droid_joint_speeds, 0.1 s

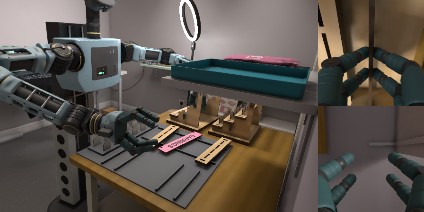R joints 52 96 -79 118 -64 -30 148, 550 -392 223, 99 14 0, 0 0 100, 48, tips 18 -32 131, 19 32 131, -19 32 131, -19 -32 131. L joints 79 60 -87 94 -94 83 20, 493 302 72, 0 -4 -100, 97 -24 1, 0, tips 19 7 129, 19 -7 131, -19 -8 130, -19 7 130. Torso joints 627. Base. Camera 772 -860 470, -38 87 -31, 91 41 5

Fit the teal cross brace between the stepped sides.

[-0.02, 0.02, -0.03, 0.00, -0.09, -0.04, 0.09, 0.57, 0.000, 0.000, 0.000, 0.000, 0.000, 0.000, 0.000, 0.000, 0.000, 0.000, 0.000, 0.000, 0.00, 0.03, 0.02, 0.06, -0.01, 0.01, 0.03, 1.00, 0.000, 0.000, 0.000, 0.000, 0.000, 0.000, 0.000, 0.000, 0.000, 0.000, 0.000, 0.000, 0.000, 0.000, 0.000, 0.00]
